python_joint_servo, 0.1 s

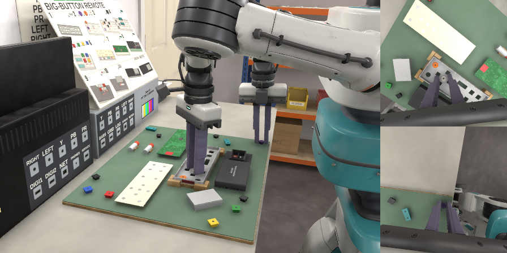R joints 96 54 -106 141 -92 81 -2, 260 -192 876, -8 -2 -100, -100 4 8, 16. L joints 105 20 -112 104 100 -71 123, 408 54 883, 0 0 -100, 68 -73 0, 24. Torso joints 347. Base. Camera 257 773 1267, 21 -91 -36, -97 -24 3
right.servo_j([1.682, 0.946, -1.855, 2.462, -1.597, 1.420, -0.032])
right.gripper.move(0.016)
left.servo_j([1.828, 0.347, -1.960, 1.819, 1.746, -1.232, 2.144])
left.gripper.move(0.024)
torso.move(0.347)
base.move(0.000, 0.000, 0.000)

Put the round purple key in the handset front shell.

right.servo_j([1.699, 0.949, -1.838, 2.466, -1.567, 1.433, -0.033])
right.gripper.move(0.014)
left.servo_j([1.842, 0.352, -1.946, 1.823, 1.761, -1.248, 2.141])
